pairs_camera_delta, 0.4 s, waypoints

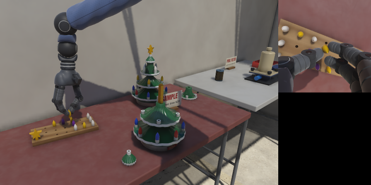R -306 76 917, -5 98 20, -67 11 -73, 4, tips 0 -13 175, 15 15 178, -15 10 176. Base. Camera 1268, 0 -93 -37

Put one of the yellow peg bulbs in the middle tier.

position x=+100 y=-20 z=-17 rotation rx=-0.6 ry=+0.1 rz=-0.5 grip=-4 thumb thumb_x=+0 thumb_y=+6 thumb_z=-2 index index_x=+0 index_y=-8 index_z=-2 middle middle_x=+0 middle_y=-2 middle_z=+0 | base forward=+0 left=+0 turn_left=+0.0
